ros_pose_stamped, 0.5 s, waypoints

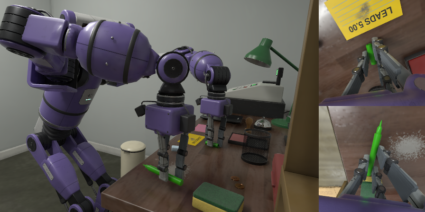R 654 -340 49, 1 0 -100, 26 97 0, 13. L 688 10 22, 0 0 -100, 26 97 0, 15. Camera 838 -784 306, -42 88 -20, 90 44 4
right_pose: {position: {x: 0.6538, y: -0.3396, z: 0.0492}, orientation: {x: 0.131, y: 0.991, z: -0.002, w: 0.005}}
right_gripper: {position: 0.0133}
left_pose: {position: {x: 0.6877, y: 0.0097, z: 0.0223}, orientation: {x: -0.131, y: -0.991, z: 0.000, w: 0.000}}
left_gripper: {position: 0.0148}

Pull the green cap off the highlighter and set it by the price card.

right_pose: {position: {x: 0.6539, y: -0.3400, z: 0.0264}, orientation: {x: 0.132, y: 0.991, z: -0.002, w: 0.005}}
right_gripper: {position: 0.0000}
left_gripper: {position: 0.0284}
